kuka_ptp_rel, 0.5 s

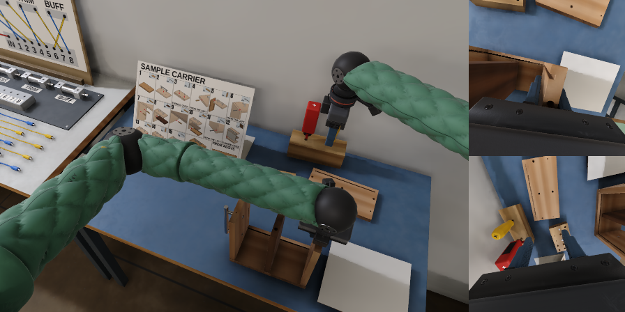R joints 96 32 -103 85 96 -81 -39, 890 -129 253, 0 0 -100, -100 -3 0, 58. L joints 69 13 -85 110 55 -99 94, 626 -174 160, 26 0 -97, 1 -100 0, 23. Torso joints 753. Base. Camera 180 -124 931, 60 24 -76, 38 -93 0

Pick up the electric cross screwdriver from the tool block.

R: PTP_REL {A1 -0.99, A2 -12.71, A3 1.92, A4 -21.93, A5 2.29, A6 -2.87, A7 -11.19}
L: PTP_REL {A1 -3.22, A2 -0.60, A3 3.65, A4 -0.40, A5 11.55, A6 -2.40, A7 0.91}
